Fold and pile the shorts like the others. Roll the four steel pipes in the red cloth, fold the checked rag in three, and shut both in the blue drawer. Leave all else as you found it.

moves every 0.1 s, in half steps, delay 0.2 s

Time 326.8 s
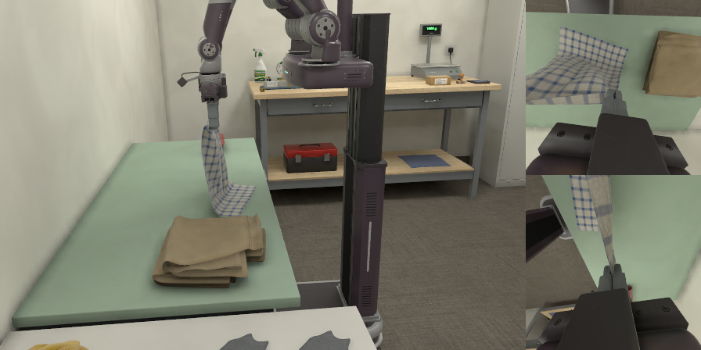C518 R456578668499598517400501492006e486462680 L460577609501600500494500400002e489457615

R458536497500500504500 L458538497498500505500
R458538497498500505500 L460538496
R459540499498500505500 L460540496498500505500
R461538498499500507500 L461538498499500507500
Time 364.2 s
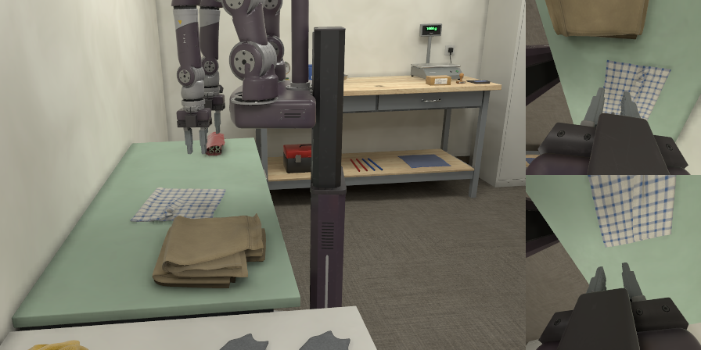C518 R455594655500600500400500510032e469467658 L449594593500600500400500509032e457467590

R502546499e500546500 L502544499e500546500
R503544501e500546500 L500544500e500546500
R502542499e500542500 L500544500e500544500
R502542499e500544500 L502544499e500544500
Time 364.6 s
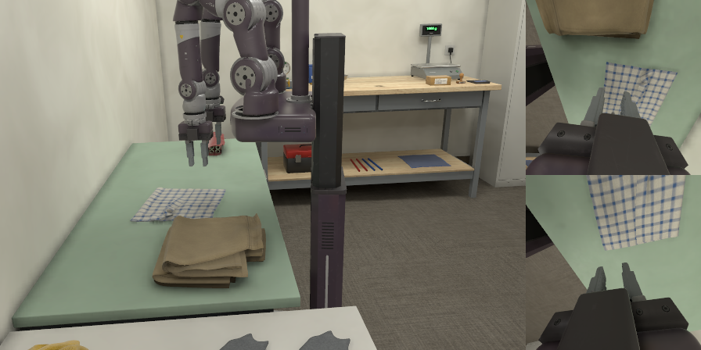C518 R456604655500600500400500510032e469477658 L450604593500600500400500509032e457476590

R502542499e500544500 L502542499e502544499
R501542502e501544502 L502540499e502542499
R501542502e500544500 L502542499e500542500
R502540499e503542501 L503542501e500542500
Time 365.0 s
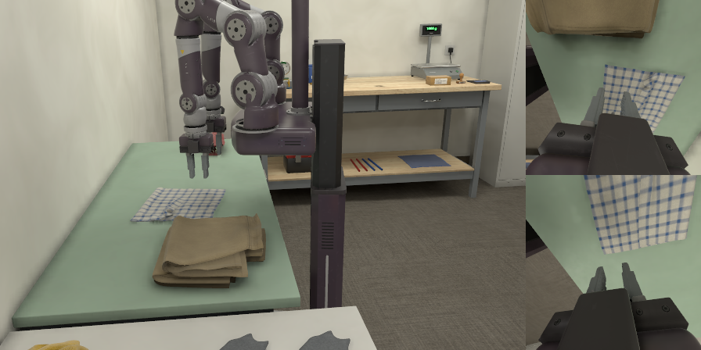C518 R456613655500600500400500510032e469487658 L449613593500600500400500509032e457486590

R502542499e500544500 L501542502e500544500
R502542499e500544500 L500540500e500542500
R500542500e500542500 L502542499e500542500
R500538500e503540501 L502538499e504540498
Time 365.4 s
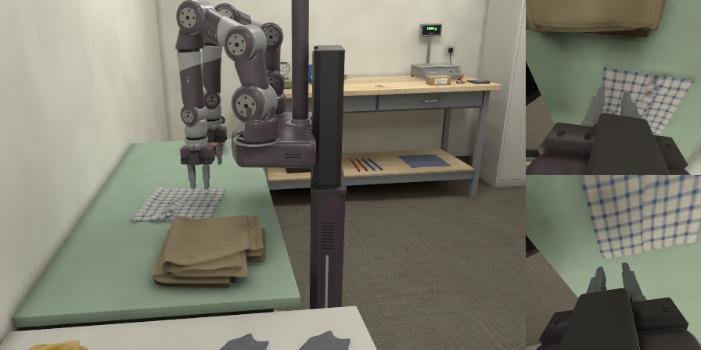C518 R456623655500600500400500510032e469496658 L450623593500600500400500510032e457495590

R503532501e508534503 L502532499e509534495
R503520501e511524503 L502520499e509522495
R502510499 L503510501e504512498
hold
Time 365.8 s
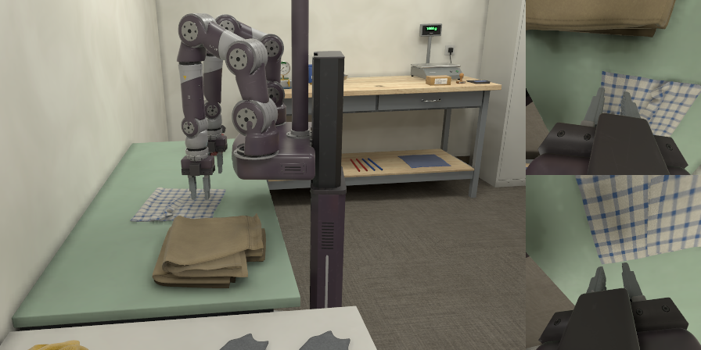C518 R456631655500600500400500510032e470505658 L450630593500600500400500510032e458504589

R500500500 L500500500
hold
hold
R502500499
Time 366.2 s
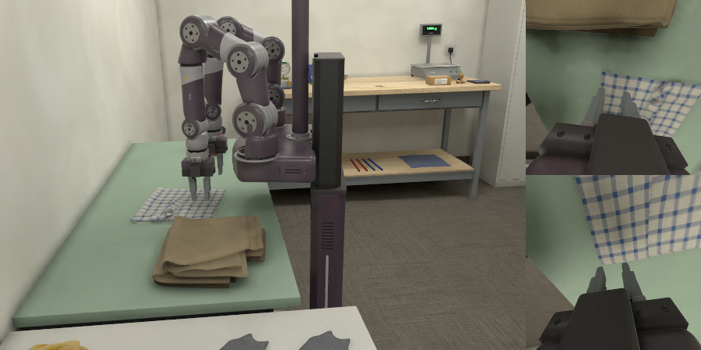C518 R456631655500600500400500510032e471506659 L450631593500600500400500510032e459505589

R502504499 L503504501
R504510498 L503510501
R506518499e495506496 L504516500e479514511
R508524498 L504522500e472518515
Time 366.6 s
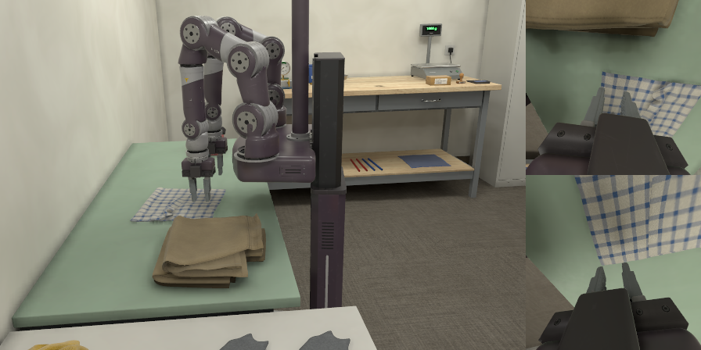C518 R456632655500600500400500510032e471506658 L450632593500600500400500509032e459506589

R507530496 L507528501e468526517
R507534496 L507530501e471530518
R508534498e468530487 L506530499
R508532498e464528487 L508528498498502501500
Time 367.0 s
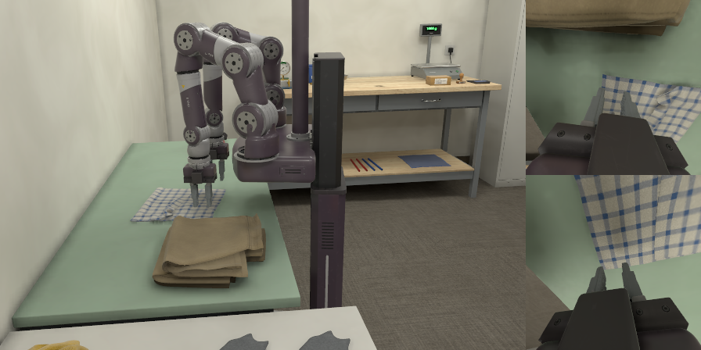C518 R457638655500600500400500510032e468511657 L451637593500600500400500509032e454510592

R508526498e469524489 L506524499
R506522499e483522493 L504520500e492514506
R504516500 L504516500e488518504
R502512499 L503512501
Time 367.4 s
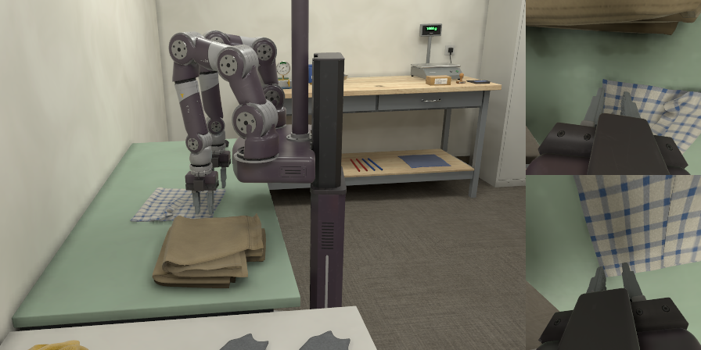C518 R458644654501600500400501510032e461517655 L452643593500600499401500510032e449516595

R502510499 L502510499
R502510499 L500508500
R500508500 L500508500
R500506500 L502506499
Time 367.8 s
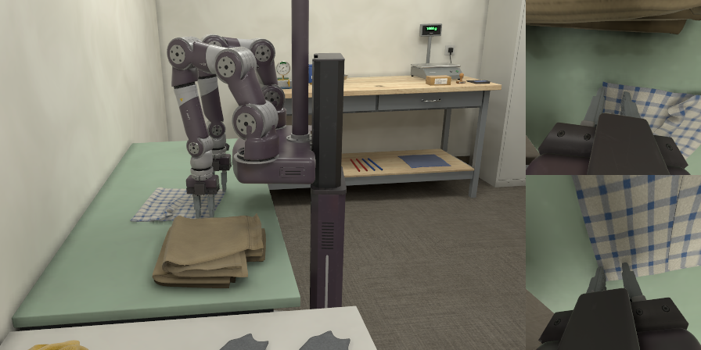C518 R459647654500600500400500510032e459520654 L452646593500600499401500510032e447519596

L502504499
R500504500 L501502502
hold
hold
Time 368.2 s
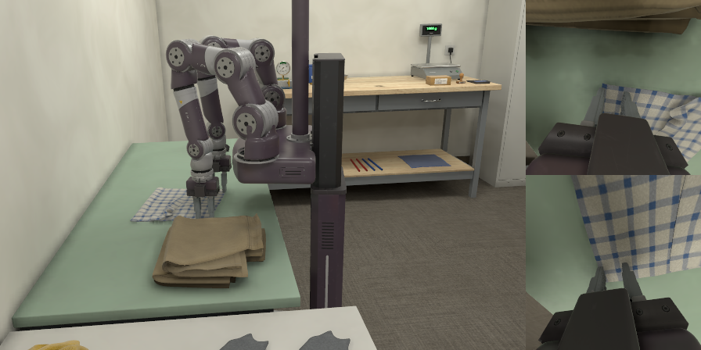C518 R459648654501600500400500510032e459521654 L452647593500600499401500510032e446521596

R500506500
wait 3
L499500498
hold
hold
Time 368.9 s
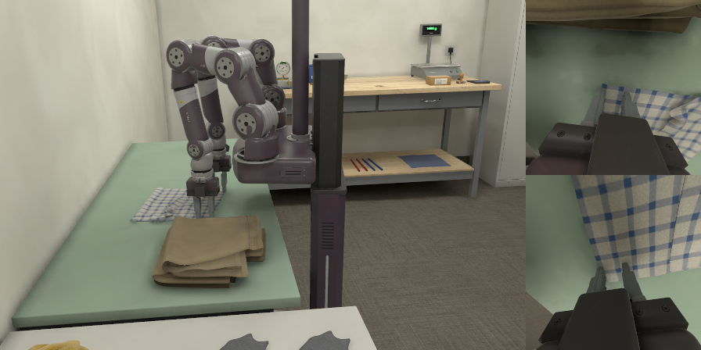C518 R459648654501600500400501510032e459521654 L452647593500600499401500510032e446521596

hold
hold
hold
hold
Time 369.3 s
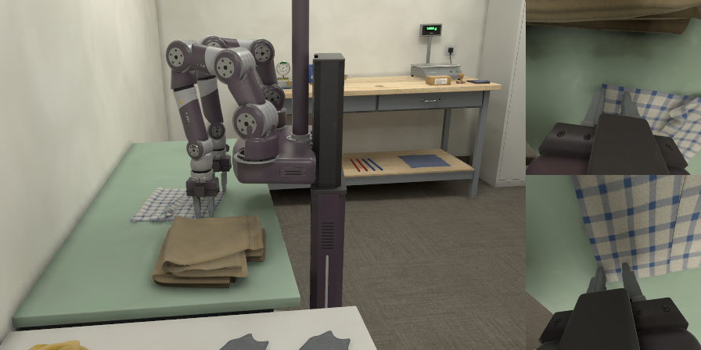C518 R459648654501600500400501510032e459521654 L452648593500600499401500510032e446521596

L500502500
L500504500
R500506500 L500506500
L498506501
L497508499
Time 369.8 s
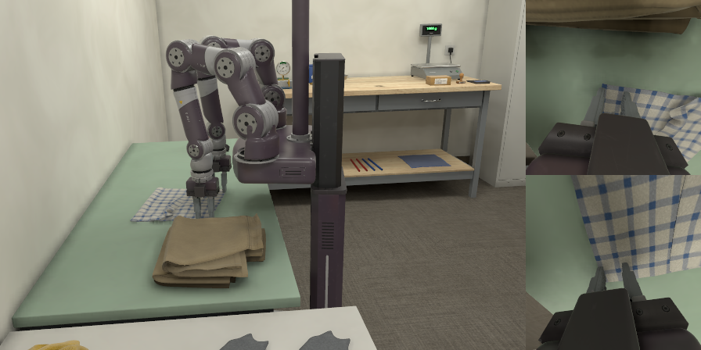C518 R459648654501600500400501510032e459521654 L452648593500600499401500510032e446521596

hold
R500500500 L500502500
hold
L500500500
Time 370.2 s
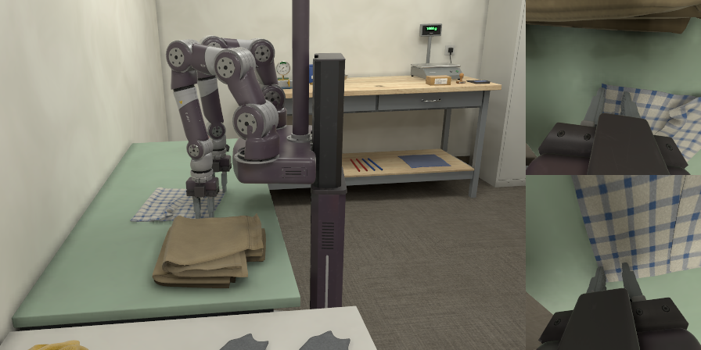C518 R459648654501600500400501510032e459521654 L452647593499600499401500510032e446521596

hold
hold
R500500500
R500500500500500500495 L500498500500500500495
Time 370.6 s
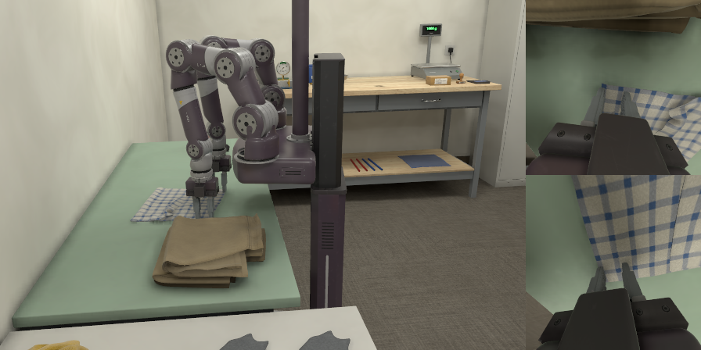C518 R459648654500600500400500510032e459521654 L451648593500600499401500510032e446521596

R498500501 L500500500
R496500500500500500490 L497504499500500500490
R494500501 L496504500
R494500501500500500495 L494504501500500500495
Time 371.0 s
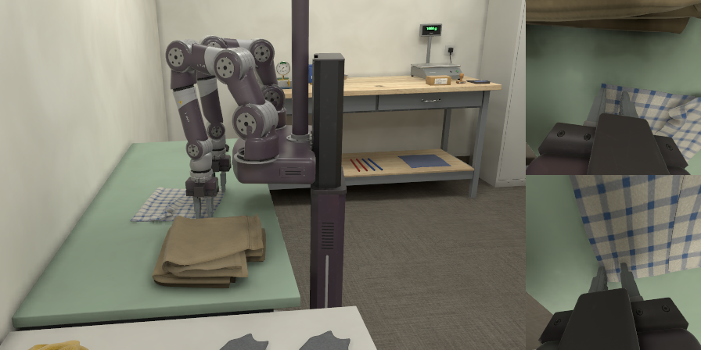C518 R458648654501600500400501510021e459521654 L451648593500600499401500510021e446521596

R493500499 L492504502
R495500498500500500495 L492504502500500500493
R496500500 L493504499
R494500501500500500496 L495504498
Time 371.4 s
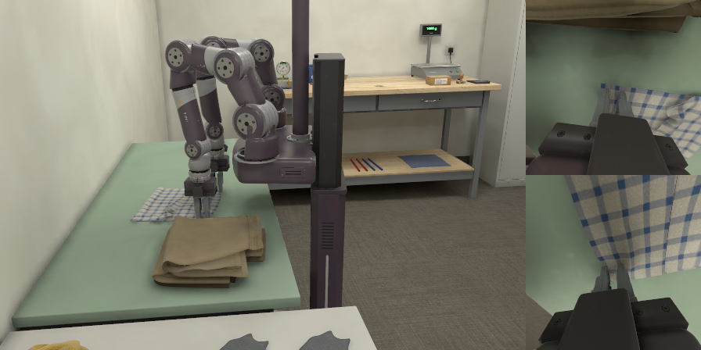C518 R457648654501600500400501510011e458521654 L450648593500600499401500510010e445521596

R494500501 L496504500500500500497
R496500500 L494504501
R496500500 L496504500501500502504
hold
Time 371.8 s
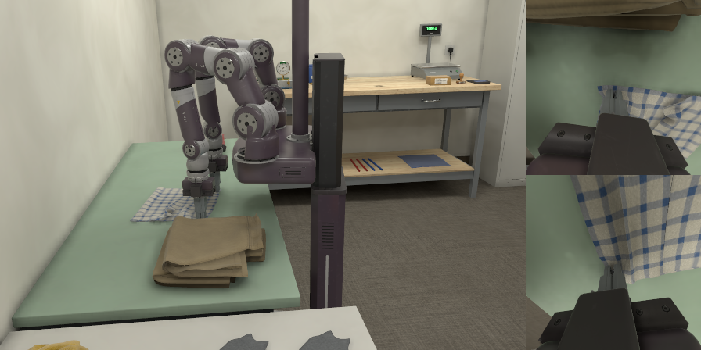C518 R456648654501600500400501510005e458521655 L449648593500600499401500510004e445521595

hold
R502500499501500502495 L502504499500500500495
hold
R500500500500500500500
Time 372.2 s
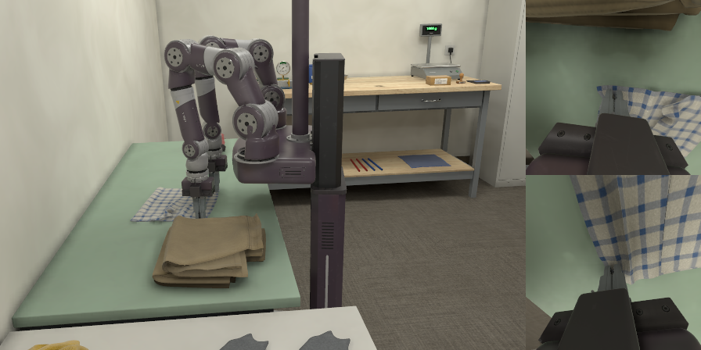C518 R455648655501600500400501510005e457521655 L448648594499600500401499510005e445521595

hold
hold
hold
hold
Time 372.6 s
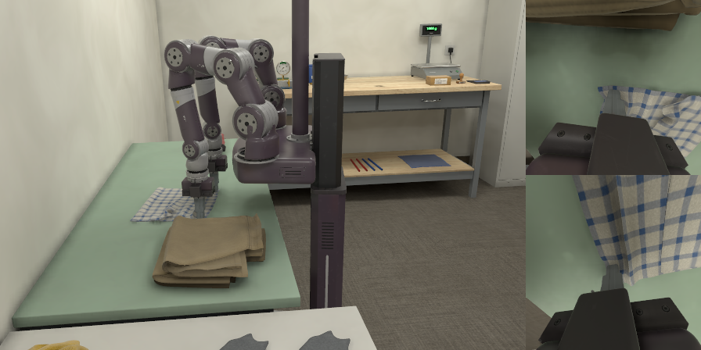C518 R455648655501600500400501510000e458521655 L448647594499600500401499510000e445521595

L499504498
hold
L500504500
hold
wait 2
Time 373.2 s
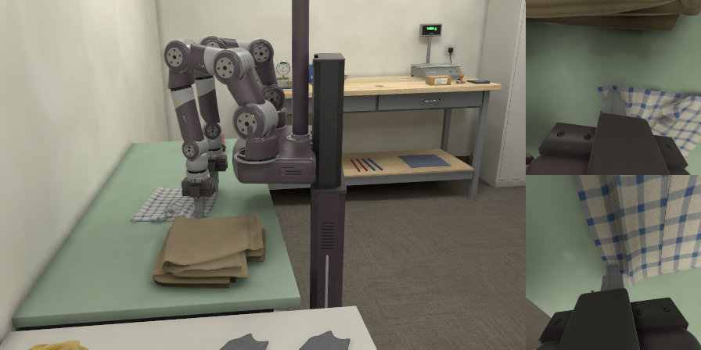C518 R455648655501600500400501510000e458521655 L448647594500600500401500510000e445521595

hold
hold
hold
hold
hold
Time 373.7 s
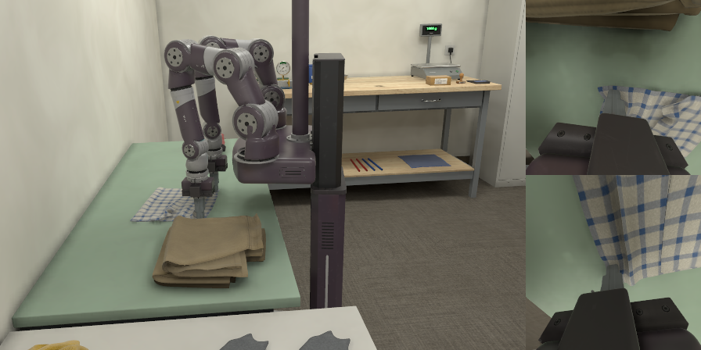C518 R455648655501600500400501510000e458521655 L448647594500600500401500510000e445521595

hold
hold
hold
hold
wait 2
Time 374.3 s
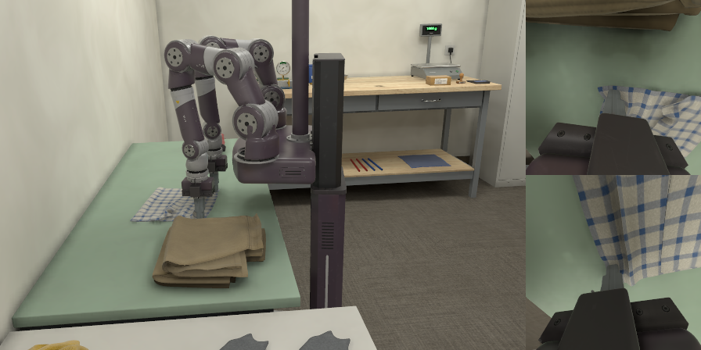C518 R455648655501600500400501510000e458521655 L448647594500600500401500510000e445521595

hold
hold
hold
hold
hold
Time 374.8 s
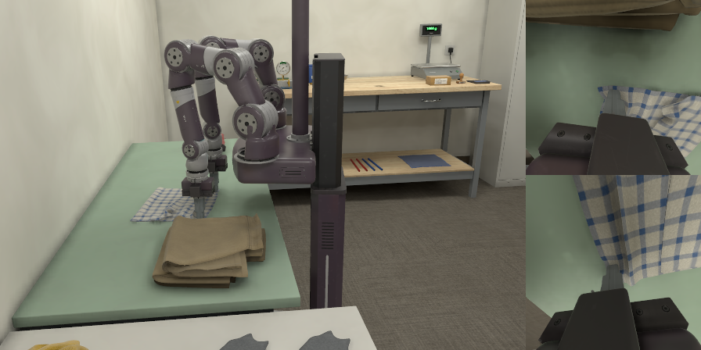C518 R455648655501600500400501510000e458521655 L448647594500600500401500510000e445521595

hold
hold
hold
hold
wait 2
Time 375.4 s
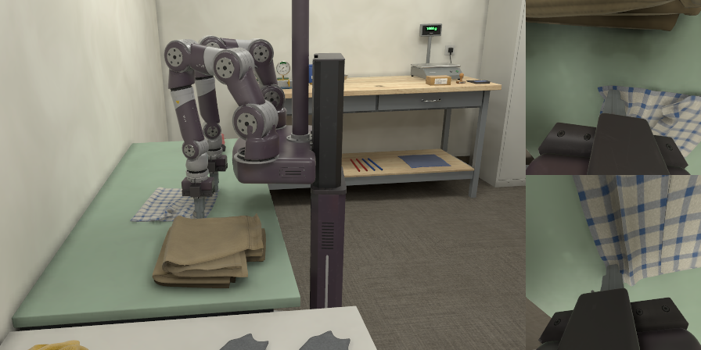C518 R455648655501600500400501510000e458521655 L448647594500600500401500510000e445521595

hold
hold
hold
hold
hold
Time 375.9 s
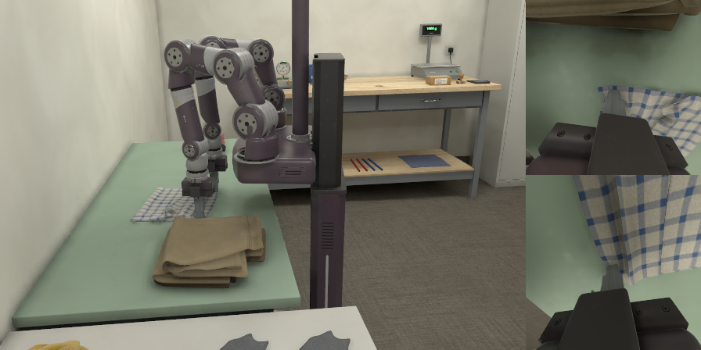C518 R455648655501600500400501510000e458521655 L448647594499600500401500510000e445521595

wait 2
R500496500 L500500500
R500490500e497490499 L500494500e502500499
R502482499 L500486500
R502478499 L502480499
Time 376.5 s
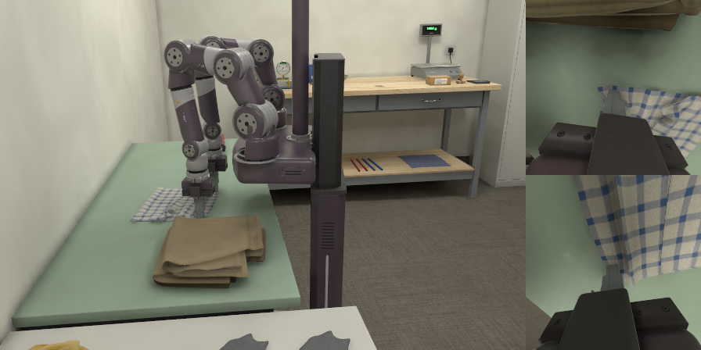C518 R455648655501600500400501510000e458521655 L448647594500600500401500510000e445521595

R502480499 L502480499
R500484500500500500512 L503482501500500500512
R497490499 L501488502
R497494499500500500512 L496492502500500500515
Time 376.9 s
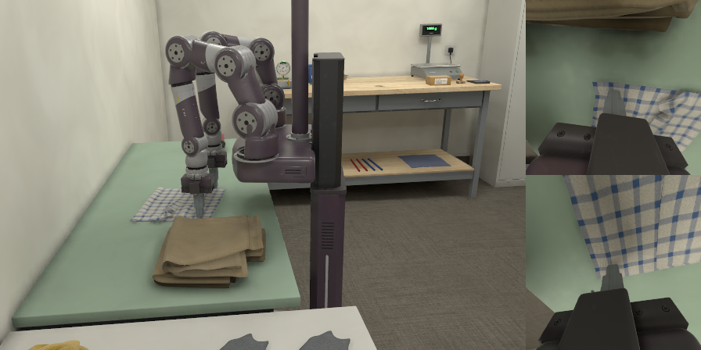C518 R455644654501600500400501510000e459517655 L448644593499600500401499510000e447518594

R496496500 L496494500
R494496501500500500512 L494496501500500500512
R492498502 L494496501
R492498502500500500512 L493496499500500500512
